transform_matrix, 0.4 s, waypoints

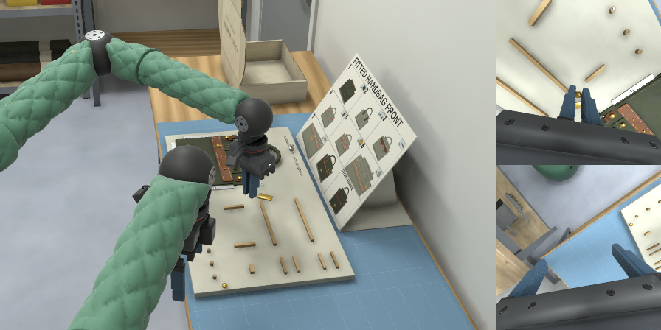R 637 75 248, 0 0 -100, 0 100 0, 110. L 668 543 74, 1 0 -100, -83 56 -1, 11. Base. Camera 865 -775 1101, -13 80 -58, 98 18 4
right matrix: -1.000 0.000 -0.002 0.637 0.000 1.000 -0.002 0.075 0.002 -0.002 -1.000 0.248; gripper: 0.110
left matrix: -0.559 -0.829 0.007 0.668 -0.829 0.559 -0.005 0.543 0.000 -0.009 -1.000 0.074; gripper: 0.011
base: 0.000 0.000 0.000

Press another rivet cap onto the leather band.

right matrix: -1.000 0.000 -0.003 0.637 0.000 1.000 -0.003 0.075 0.003 -0.003 -1.000 0.248
left matrix: -0.847 -0.531 0.000 0.598 -0.531 0.847 -0.006 0.642 0.003 -0.005 -1.000 0.072; gripper: 0.000
